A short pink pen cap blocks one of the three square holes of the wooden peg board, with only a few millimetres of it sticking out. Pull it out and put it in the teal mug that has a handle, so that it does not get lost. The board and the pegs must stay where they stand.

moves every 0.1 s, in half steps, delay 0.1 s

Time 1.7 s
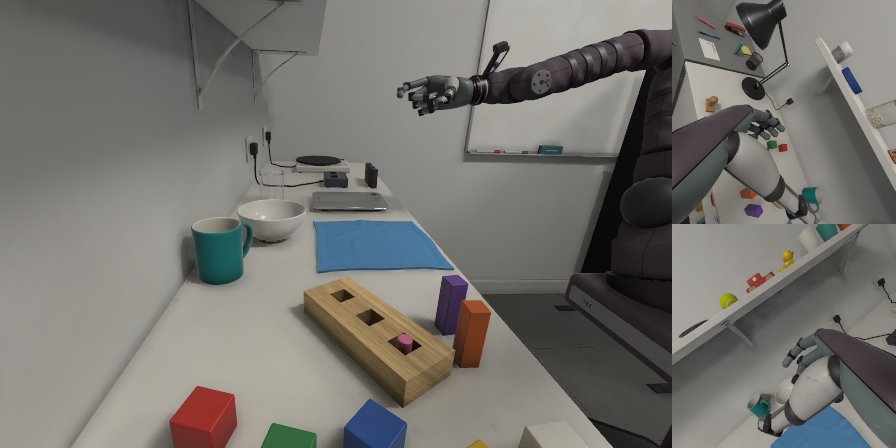C520 R545498442435529429424487564050t515494640i515583638m506535580r491532570l478532563e690468460 L570478312416521549539461583114t515524637i521391641m504391641r487390636l472389618e705467354

R452536379526458495500t500511490i500498495e409498516
R452538379524458496500t500509489i500500499e402486487
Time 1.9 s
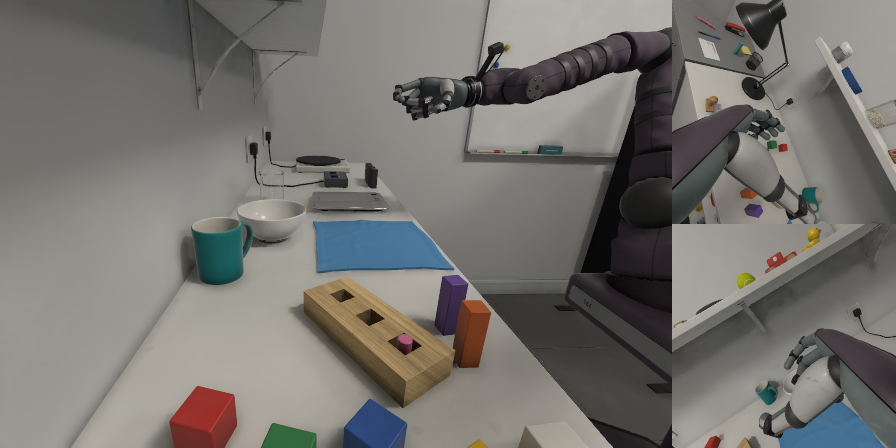C520 R541501431445535424417484553042t515499639i515577628m506535580r491532570l478532563e683469464 L570478312416521549539461583114t515524637i521391641m504391641r487390636l472389618e705467354

R453540376524458496500t500509500i501492496m500500498r500501498l500500499e398474451
R455542376524458496500t499499502i500499499m501500500r500501500l500499500
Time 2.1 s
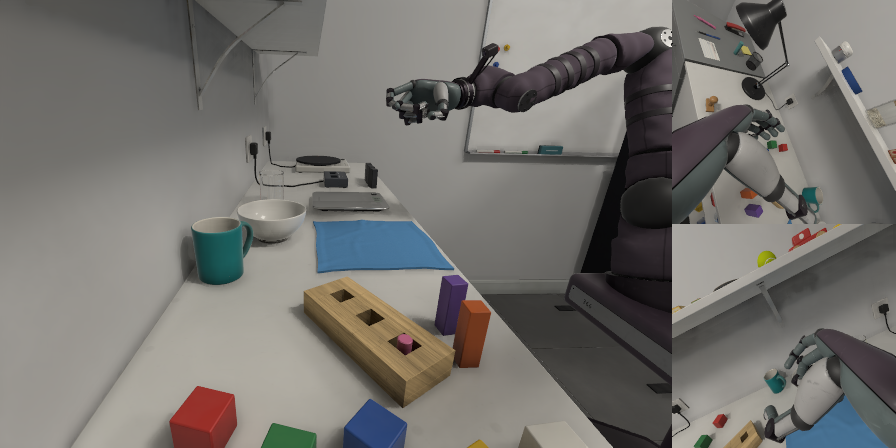C520 R537505421455541421411482541035t516506631i515577627m506535580r491532570l478532563e675468464 L570478312416521549539461583114t515524637i521391641m504391641r487390636l472389618e705467354

R457544376523458494500t500500495m500500501l500499500
R457548376523460494500t500505496i500496499m500500499r500500499l500500499
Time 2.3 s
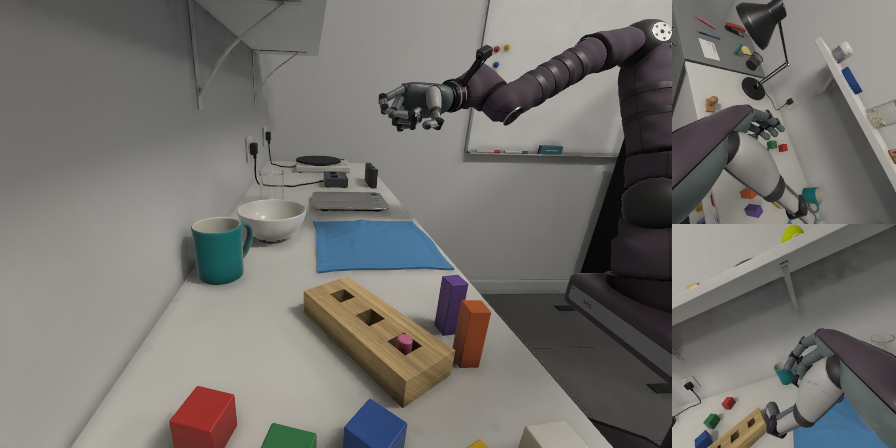C520 R533509410466548419406480528030t515509633i516572626m507535579r491533569l478532562e666465458 L569478312416521549539461584114t515524637i521391641m504391641r487390636l472389618e705467354

R458552378523460494500t500513497i501488496m500500496r500500496l500500497
R460556377523458494500t500499500i500500499m500500501r500499500l500501500
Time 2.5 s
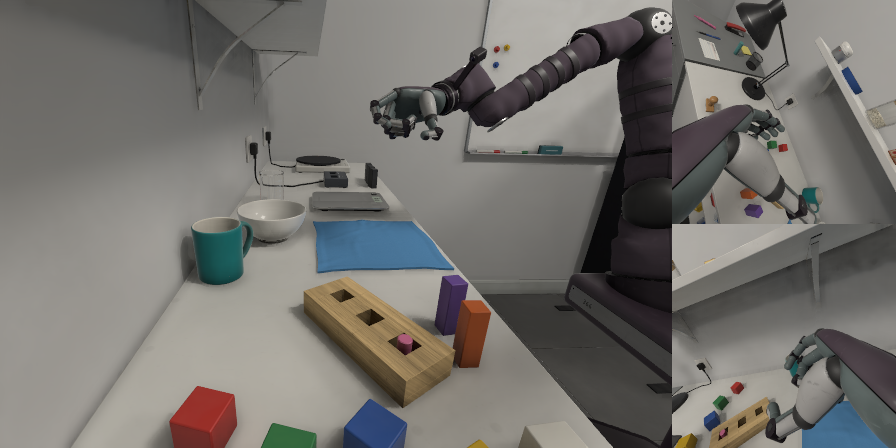C520 R530513400477554419403480515030t515509628i515573626m507535580r491533570l478531562e657463449 L569478312416521549539461584114t515524637i521391641m504391641r487390636l472389618e705467354

R462558379523458494500t500494497i499508502m500500502 L502498500
R464562378523458494500r500500503l500500502e397524392
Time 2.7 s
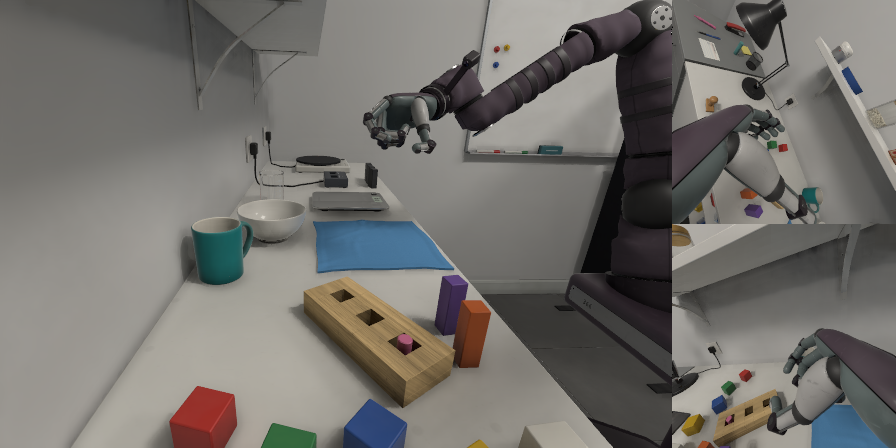C520 R527518389487560421402482502020t515516628i516567624m507535578r491532568l478531561e648462439 L569478312416521549539461584114t515524637i521391641m504391641r487390636l472389618e705467354

R469566382523460494500e402534396
R473568383523460494500
